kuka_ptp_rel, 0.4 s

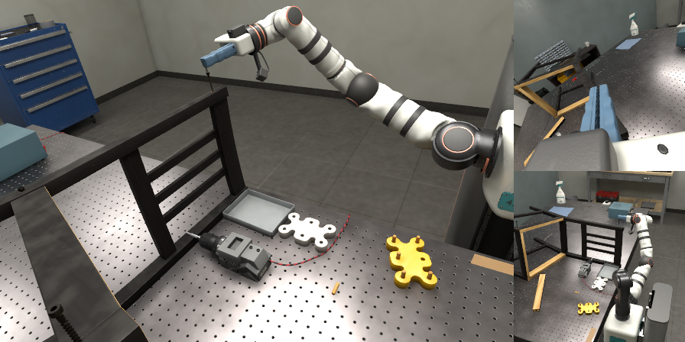R joints 48 112 52 104 -64 -15, 253 -712 400, 89 -42 -17, -44 -89 -15, 3. Torso joints 566. Camera 876 -182 627, -68 -47 -56, -51 86 -10

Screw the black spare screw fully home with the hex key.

PTP_REL {A1 4.31, A2 -2.14, A3 1.25, A4 -1.30, A5 0.31, A6 -1.20}
GRIP(0.3)
